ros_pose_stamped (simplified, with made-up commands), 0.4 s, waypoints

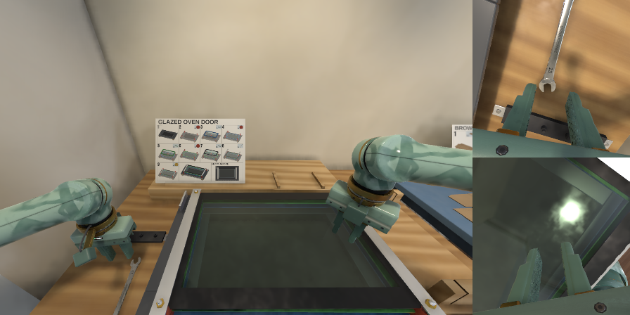R 438 -263 187, 0 0 -100, -72 -69 0, 24. L 437 318 92, -1 0 -100, -14 99 0, 35. Base. Head 0 30. Camera 196 0 536, 87 0 -50, 0 -100 0
right_pose: {position: {x: 0.4376, y: -0.2625, z: 0.1872}, orientation: {x: 0.920, y: -0.392, z: 0.002, w: 0.002}}
right_gripper: {position: 0.0239}
left_pose: {position: {x: 0.4366, y: 0.3178, z: 0.0920}, orientation: {x: 0.071, y: -0.997, z: -0.002, w: 0.003}}
left_gripper: {position: 0.0355}
base: {forward: 0.0000, left: 0.0000, turn_left: 0.000}
head: {pan: 0.002, tilt: 0.523}

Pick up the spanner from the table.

left_pose: {position: {x: 0.4357, y: 0.3174, z: 0.0028}, orientation: {x: 0.067, y: -0.998, z: 0.003, w: 0.001}}
base: {forward: 0.0000, left: -0.0001, turn_left: 0.001}
